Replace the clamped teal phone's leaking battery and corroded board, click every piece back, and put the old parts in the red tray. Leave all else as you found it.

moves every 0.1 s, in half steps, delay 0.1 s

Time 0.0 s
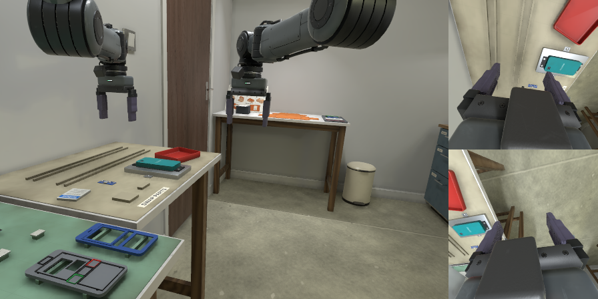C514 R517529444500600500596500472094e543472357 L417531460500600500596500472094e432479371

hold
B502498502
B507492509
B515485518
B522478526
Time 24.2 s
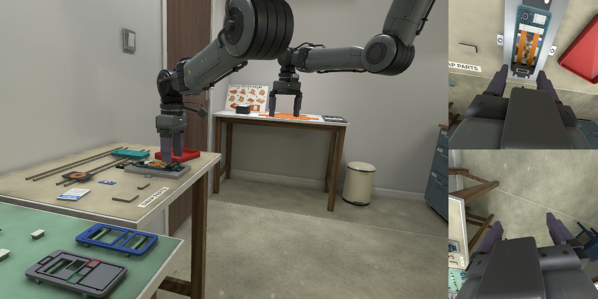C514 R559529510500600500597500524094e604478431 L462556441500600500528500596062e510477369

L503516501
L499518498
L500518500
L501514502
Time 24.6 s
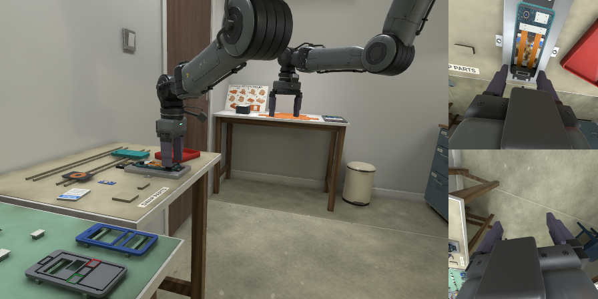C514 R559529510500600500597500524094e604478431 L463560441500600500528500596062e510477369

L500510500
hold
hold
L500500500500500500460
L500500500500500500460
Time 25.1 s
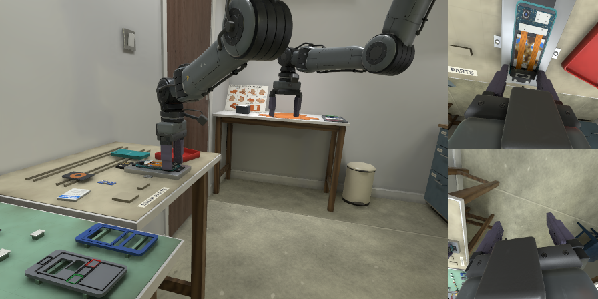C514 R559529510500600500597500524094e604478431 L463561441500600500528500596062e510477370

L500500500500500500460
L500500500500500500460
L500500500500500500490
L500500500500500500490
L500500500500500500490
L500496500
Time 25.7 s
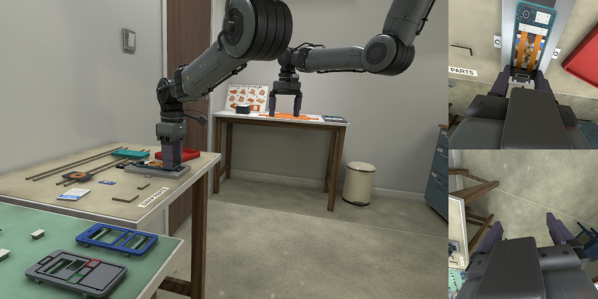C514 R559529510500600500597500524094e604478431 L463561441500600500528500596052e510477370

L500490500
L500484500
L500482500
L500482500
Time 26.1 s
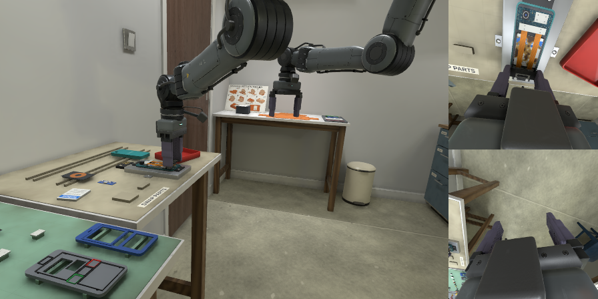C514 R559529510500600500597500524094e604478431 L463558441500600500528500596052e510477369

L500484500
L500490500
hold
hold
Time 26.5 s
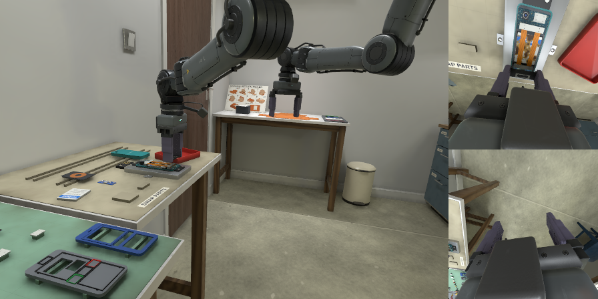C514 R559529510500600500597500524094e604478431 L463556441500600500528500596052e510477368

L501502502
L507500515
L516500530
L529500549
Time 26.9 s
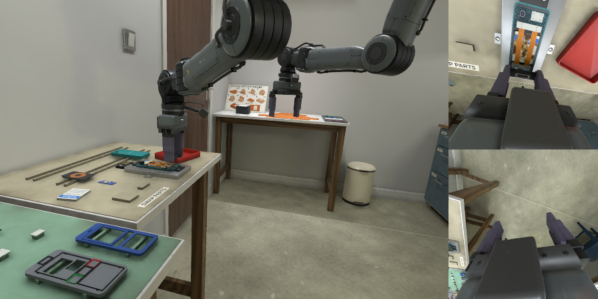C514 R559529509500600500597500524094e604478431 L464556444500600500528500596052e509478369

L540500563
L545502572
L543508572
L534522558
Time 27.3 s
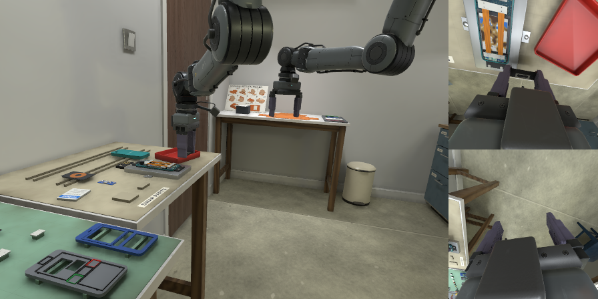C514 R559529510500600500597500524094e604478431 L473557459500600500528500596052e503479378

L523534539
L512536517
L504530505
L500522500
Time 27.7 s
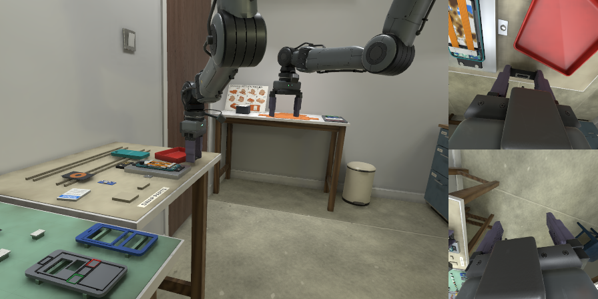C514 R559529510500600500597500524094e604478431 L476564465500600500528500596052e504480385

L500514500500500500511
L502508499
L500502500
hold
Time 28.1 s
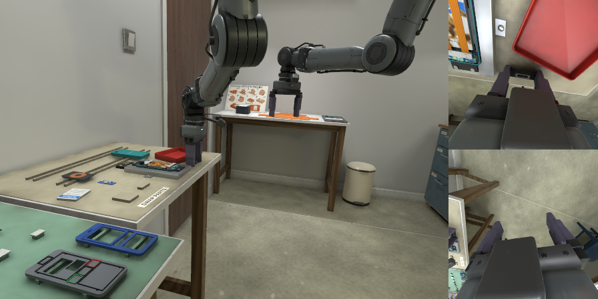C514 R559529510500600500597500524094e604478431 L476566465500600500528500596057e504480385

hold
hold
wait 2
L500482500
L497464499500500500490
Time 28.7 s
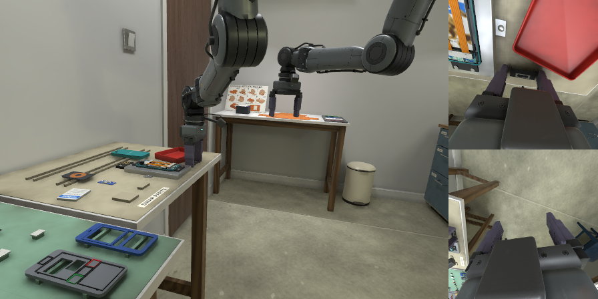C514 R559529510500600500597500524094e604478431 L476565465500600500528500596063e504480385

L484458490
L465460482
L440472471
L425488464
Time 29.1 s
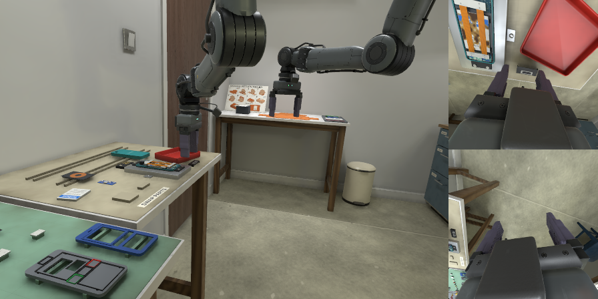C514 R559529510500600500597500524094e604478431 L469557461500600500528500596053e502480380

L419496459
L417498460
L420500461
L427500465
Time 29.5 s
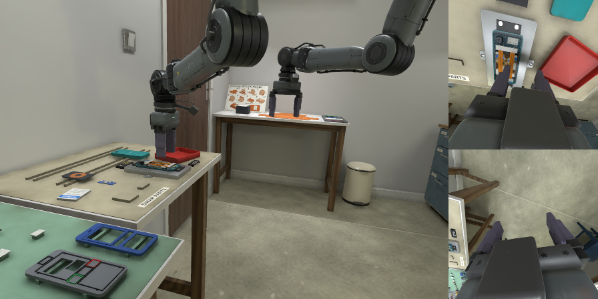C514 R559529510500600500597500524094e604478431 L451556452500600500528500596053e502480381

L444500472
L462502481
L480502492
hold
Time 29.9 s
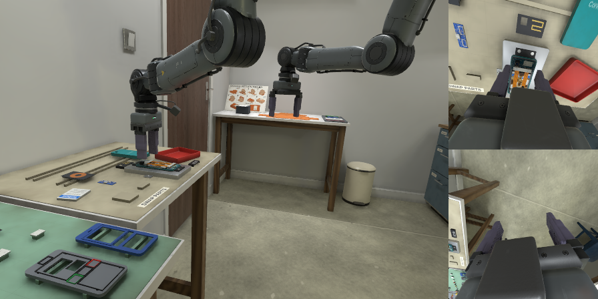C514 R559529510500600500597500524094e604478431 L442556447500600500528500596053e501480382

hold
hold
L500508500
L500516500
L500518500
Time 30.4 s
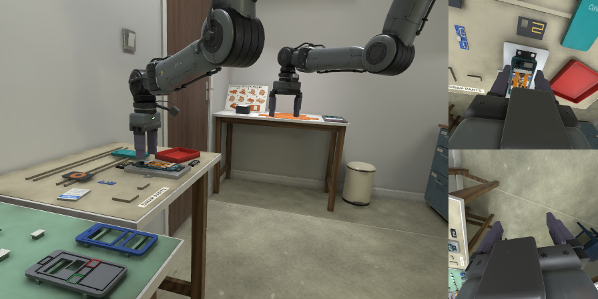C514 R559529510500600500597500524094e604478431 L442557447500600500528500596053e501480383

L502518499
L502516499
L500510500
L500504500
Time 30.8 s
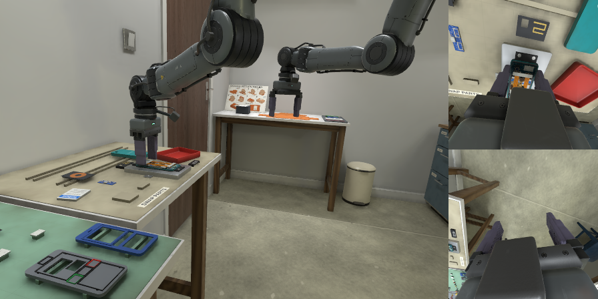C514 R559529510500600500597500524094e604478431 L442561447500600500528500596053e501480384

hold
L500500500500500500460
L500500500500500500460
L500500500500500500460
hold
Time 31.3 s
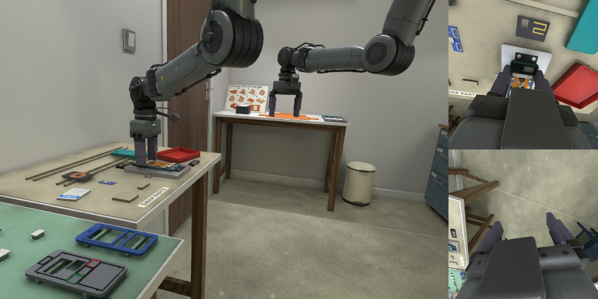C514 R559529510500600500597500524094e604478431 L442561447500600500528500596053e501480384

hold
L500500500500500500460
L500500500500502500490
L500496500500500500490
L500492500500500500490
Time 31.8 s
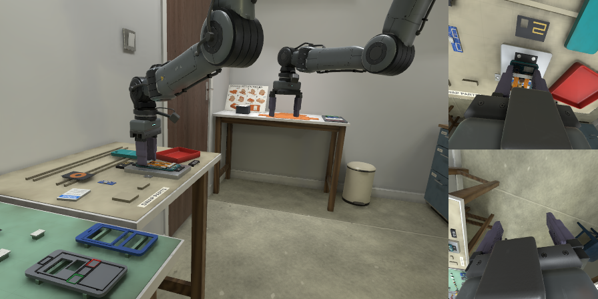C514 R559529510500600500597500524094e604478431 L442561447500600500529500596042e501480384

L500486500
L500482500
L500480500
L500484500
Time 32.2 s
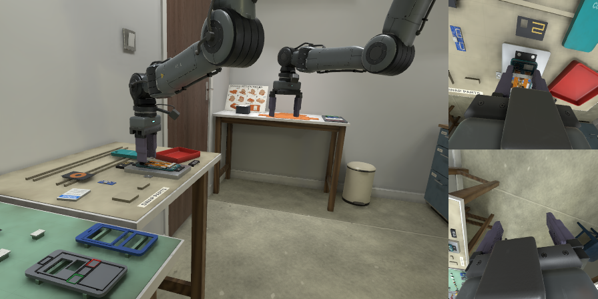C514 R559529510500600500597500524094e604478431 L442558447500600500529500596042e501480382

L500490500
hold
hold
hold
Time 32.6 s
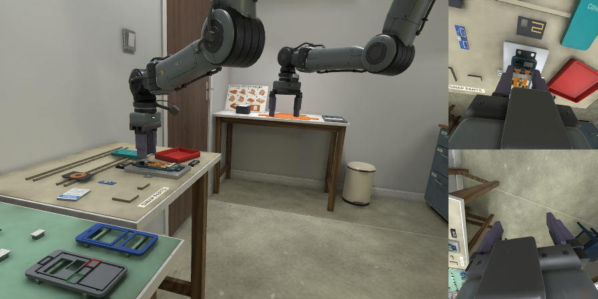C514 R559529510500600500597500524094e604478431 L442556447500600500529500596042e501480382

L482500491
L462500479
L439500467
L424502460
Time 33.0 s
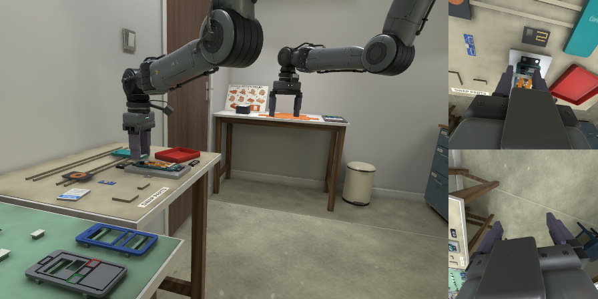C514 R559529510500600500597500524094e604478431 L434556443500600500529500596042e500480384

L421514459
L429526462
L454536475
L482538489
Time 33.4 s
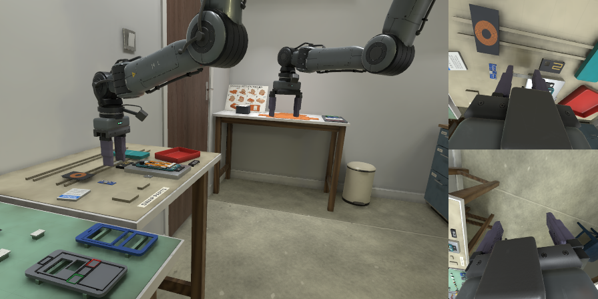C514 R559529510500600500597500524094e604478431 L420561435500600500529500596042e493480388

L497530497
L500520500501500502511
L498510501
L500502500500500500500
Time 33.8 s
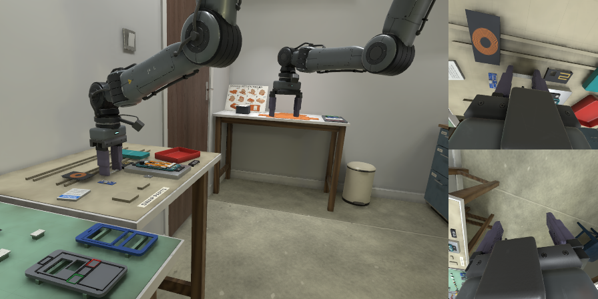C514 R559529510500600500597500524094e604478431 L419566435500600500529500596042e491480389

hold
hold
hold
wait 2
L503482501
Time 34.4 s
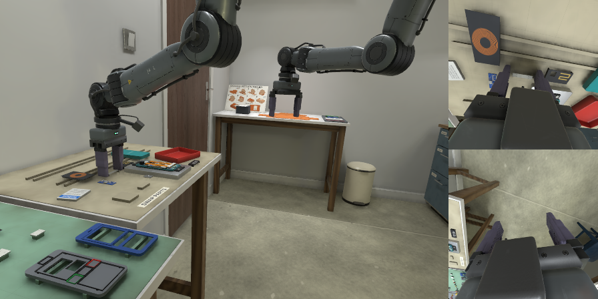C514 R559529510500600500597500524094e604478431 L419566435500600500529500596053e491480389

L507462502
L530456503
L559460506
L583476509
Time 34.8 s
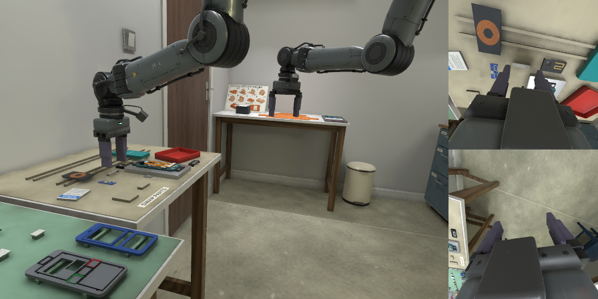C514 R559529510500600500597500524094e604478431 L426557436499600500529500596053e498480385

L594490511
L601498511
L599500512
L597502512
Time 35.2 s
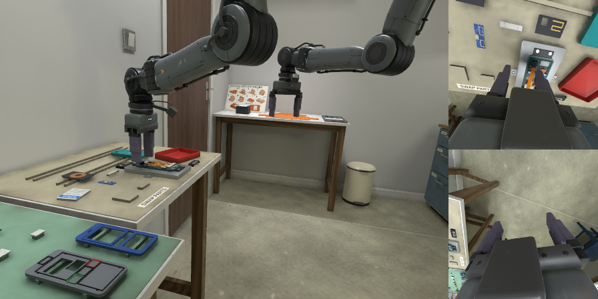C514 R559529510500600500597500524094e604478431 L447556438499600500529500596053e508479375

L590502512
L570502509
L546500506
L522500503
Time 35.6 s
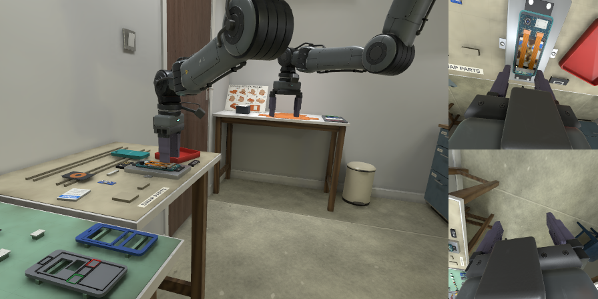C514 R559529510500600500597500524094e604478431 L463556441499600500529500596053e511477368

hold
hold
hold
L500508500
L500516500
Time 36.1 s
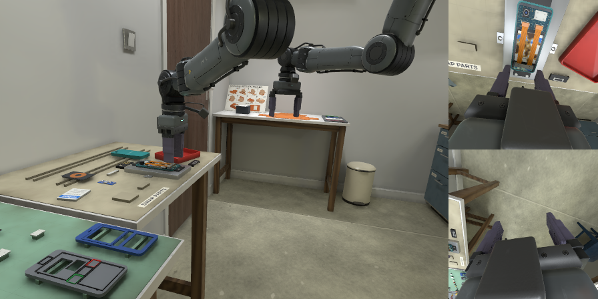C514 R559529510500600500597500524094e604478431 L464556441500600500529500596053e511477368

L500518500
L498518501
L498514501
L500510500
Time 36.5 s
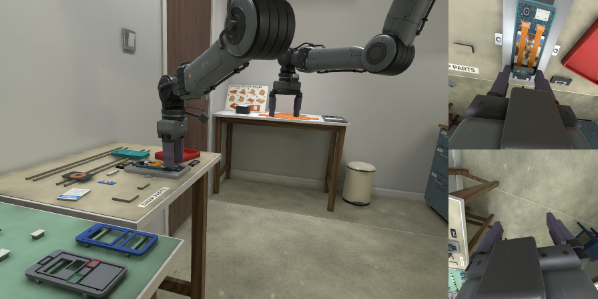C514 R559529510500600500597500524094e604478431 L463560441500600500529500596053e511477370

hold
hold
L500500500500500500460
L500500500500500500460
L500500500500500500460
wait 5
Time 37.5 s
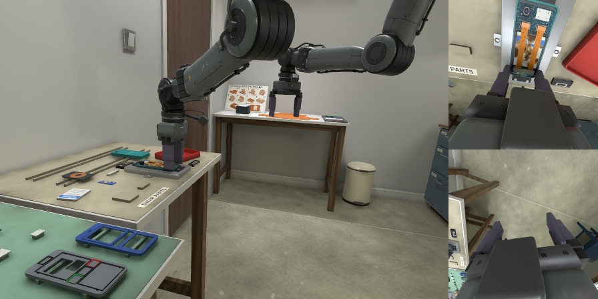C514 R559529510500600500597500524094e604478431 L463561441500600500529500596053e511477370

hold
L500500500500500500460
L500500500500500500490
L500496500500500500490
L500492500500500500490
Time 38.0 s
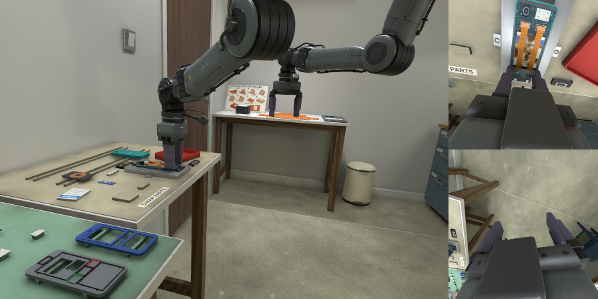C514 R559529510500600500597500524094e604478431 L464561441500600500529500596042e511477370

L500486500
L500482500
L500482500
L500484500
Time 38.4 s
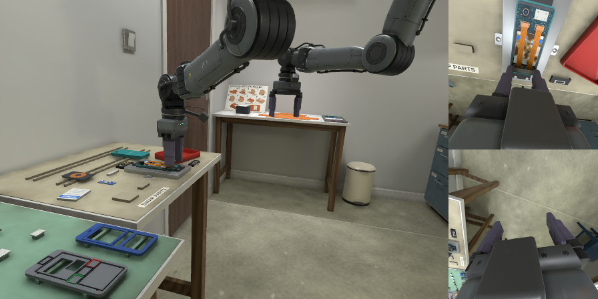C514 R559529510500600500597500524094e604478431 L464558441500600500529500596042e511477368

L500490500
hold
hold
hold
Le488500489
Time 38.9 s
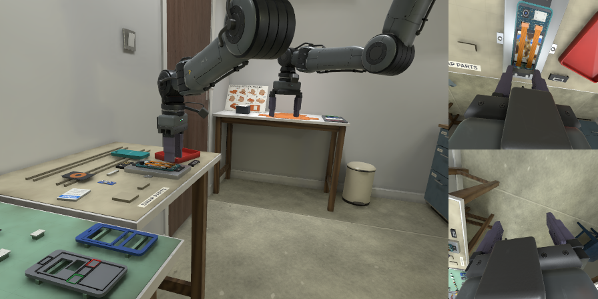C514 R559529510500600500597500524094e604478431 L464556441500600500529500596042e511477368

hold
Le483500487
Le479500488
Le480500490
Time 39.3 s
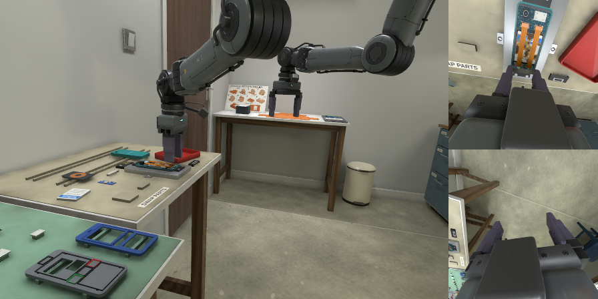C514 R559529510500600500597500524094e604478431 L464556441500600500529500596042e506477365

Le484500495
L496500493
L484500482
L472500467
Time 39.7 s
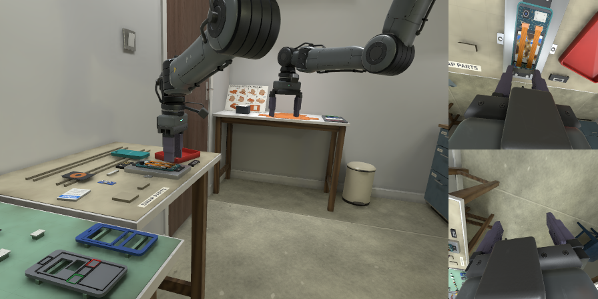C514 R559529510500600500597500524094e604478431 L462556440500600500529500596042e505477364

L456500449e512496492
L446500438e511498494
L440500431
L440500431
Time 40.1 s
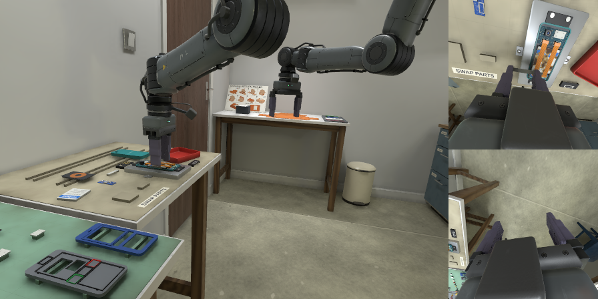C514 R559529509500600500597500524094e604478431 L453556428500600501529500596042e509476363

L440502431
L441510435
L450524445
L464534461
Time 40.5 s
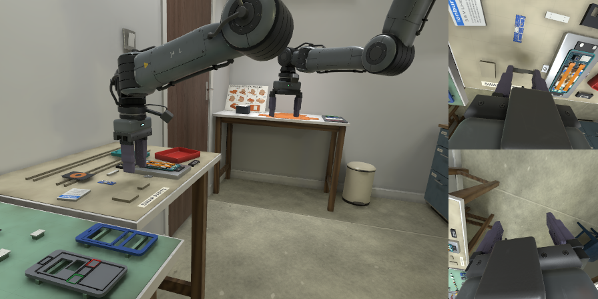C514 R559529510500600500597500524094e604478431 L440558413500600501529499596042e509477366

L481536481
L494530494
L499522498
L500512500500500500511
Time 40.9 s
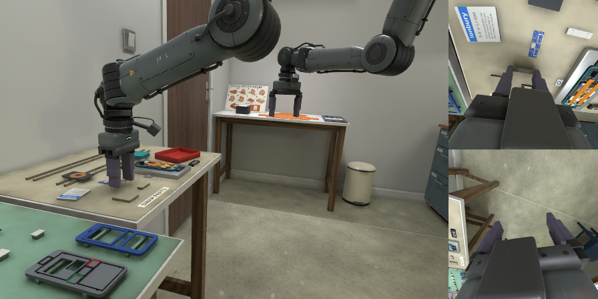C514 R559529510500600500597500524094e604478431 L436565409500600500529500596042e504477364

L500506500
hold
hold
hold
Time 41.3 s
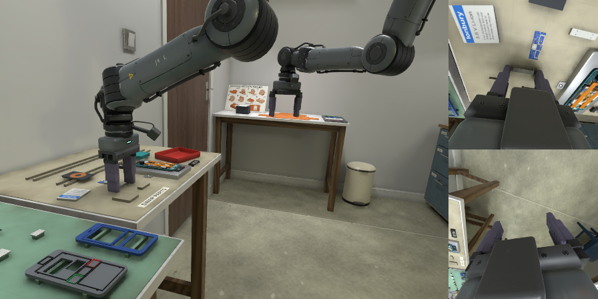C514 R559529510500600500597500524094e604478431 L436566409500600500529500596053e504477364

hold
L503482501500500500461
L506462504
L516456524
L532458546
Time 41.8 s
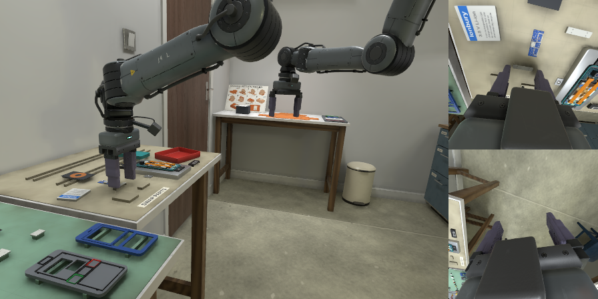C514 R559529510500600500597500524094e604478431 L437561410500600500529500596048e508477365

L545472565
L554490575
L555498577
L555500577
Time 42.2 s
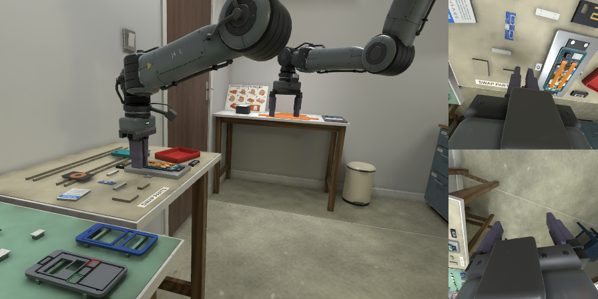C514 R559529510500600500597500524094e604478431 L447556425500600500529500596014e508477365

L555500577
L551500572
L539500555
L525500536
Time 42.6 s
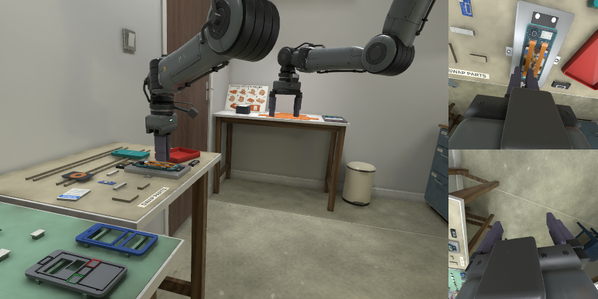C514 R559529510500600500597500524094e604478431 L459556441500600500529500596014e502478367

L513500519
hold
hold
hold
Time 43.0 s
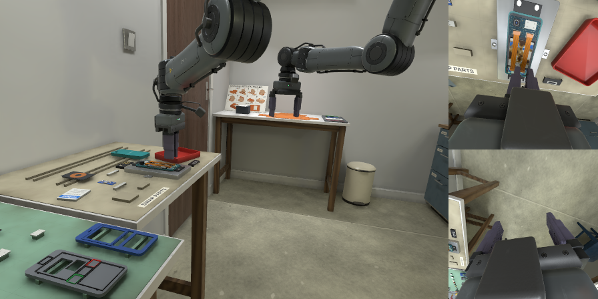C514 R559529510500600500597500524094e604478431 L461556445500600500529500596014e502478368

L500508500
L500516500
L500520500
L500518500
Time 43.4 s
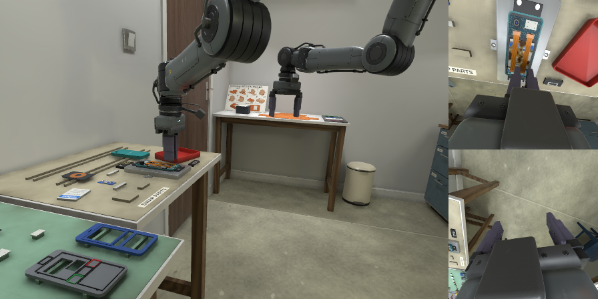C514 R559529510500600500597500524094e604478431 L461558445500600500529500596014e501478368

L500514500
L500510500
hold
hold
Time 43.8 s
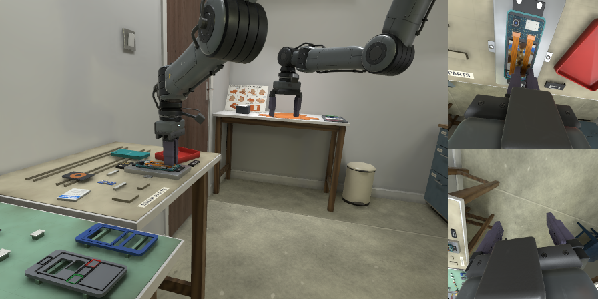C514 R559529510500600500597500524094e604478431 L461561445500600500529500596014e500478368

L500500500500500500486
hold
hold
hold
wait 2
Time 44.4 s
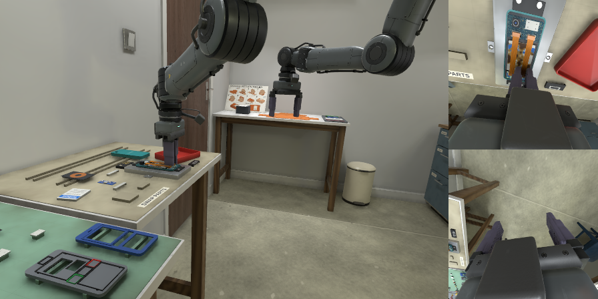C514 R559529510500600500597500524094e604478431 L461561445500600500529500596011e500478368

hold
L500496500
L500492500
L502486499
L502482499
